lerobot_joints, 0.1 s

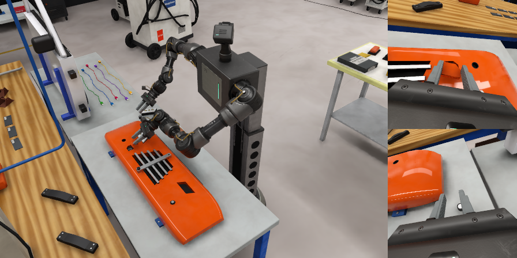R joints -15 82 -42 117 24 -20 -113, 434 -474 70, 83 12 -55, 15 -99 0, 32. L joints 56 -5 -94 87 16 -85 -106, 571 -130 123, 83 -10 -54, -12 -99 0, 43. Torso joints 812. Base. Camera 851 1315 1344, -32 -71 -63, -89 45 -4
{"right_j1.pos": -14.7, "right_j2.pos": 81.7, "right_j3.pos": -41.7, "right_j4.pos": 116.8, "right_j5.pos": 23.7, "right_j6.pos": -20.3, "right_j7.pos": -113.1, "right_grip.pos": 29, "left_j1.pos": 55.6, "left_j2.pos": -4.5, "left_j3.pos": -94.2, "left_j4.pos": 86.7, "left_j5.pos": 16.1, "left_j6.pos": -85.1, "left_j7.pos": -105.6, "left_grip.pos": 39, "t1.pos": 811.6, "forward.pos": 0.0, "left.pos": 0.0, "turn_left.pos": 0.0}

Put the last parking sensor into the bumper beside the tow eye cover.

{"right_j1.pos": -15.5, "right_j2.pos": 80.5, "right_j3.pos": -42.3, "right_j4.pos": 114.3, "right_j5.pos": 25.2, "right_j6.pos": -19.0, "right_j7.pos": -113.6, "right_grip.pos": 29, "left_j1.pos": 55.8, "left_j2.pos": -9.4, "left_j3.pos": -92.9, "left_j4.pos": 77.6, "left_j5.pos": 17.0, "left_j6.pos": -87.6, "left_j7.pos": -103.3, "left_grip.pos": 30, "t1.pos": 811.6, "forward.pos": 0.0, "left.pos": 0.0, "turn_left.pos": 0.0}
